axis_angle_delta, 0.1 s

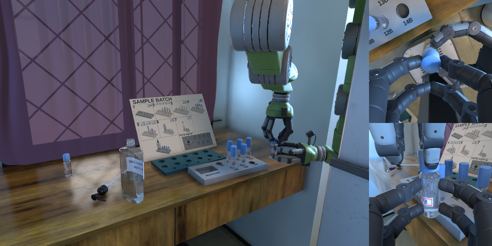R 295 -124 851, 58 82 0, 82 -58 0, 17, tips 18 -16 145, 18 17 145, -18 17 145, -18 -16 145. L 284 -108 906, 0 0 -100, -46 -89 0, 16, tips 19 16 145, 18 -16 145, -18 -4 141, -18 5 141. Base. Camera -347 646 1206, 85 -47 -25, -48 -88 1

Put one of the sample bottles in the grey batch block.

right position: 0.0 0.0 0.0; rotation: -0.14 0.99 0.05 0.1; gripper: 0.2; thumb: 0.0 3.1 -1.8; index: 0.0 -4.2 -2.9; middle: 0.0 -4.4 -3.1; ring: 0.0 4.3 -3.0
left position: 0.1 0.1 0.0; rotation: 0.00 0.00 -1.00 5.3; gripper: 0.1; thumb: -0.1 -3.5 -2.2; index: 0.0 4.9 -3.6; middle: 0.0 3.5 -2.8; ring: 0.0 -3.6 -2.8
base: 0.0 0.0 0.0
